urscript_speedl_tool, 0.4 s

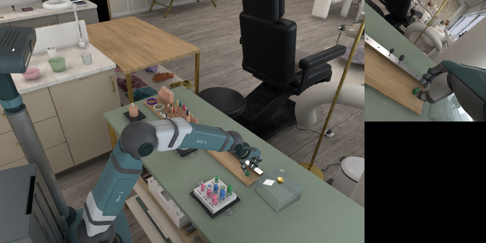R 261 817 793, 3 100 2, 87 -4 49, 19, tips 15 30 125, 24 63 125, 6 64 125. Camera 870, -1 59 81, 100 1 0

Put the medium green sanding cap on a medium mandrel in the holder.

speedl(in_tool([0.002, -0.003, 0.053, 0.00, 0.00, 0.00]), a=5)
rq_move(194)
set_thumb([0.000, -0.005, 0.000])
set_index([0.000, 0.004, 0.000])
set_middle([0.000, 0.007, 0.003])
